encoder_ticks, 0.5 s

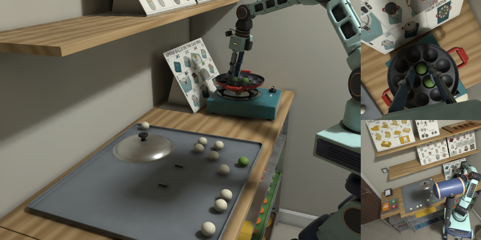R joints 27 43 37 74 -25 62 -5, 660 -39 157, 17 5 -99, 26 -97 0, 38. Torso joints 352. Base. Camera -445 1084 595, 74 -55 -39, -60 -80 -2
2357,2535,2474,2888,1767,2752,1997,38,352,0,0,2048

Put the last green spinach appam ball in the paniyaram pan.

2368,2463,2494,2944,1794,2768,1996,42,353,0,0,2048
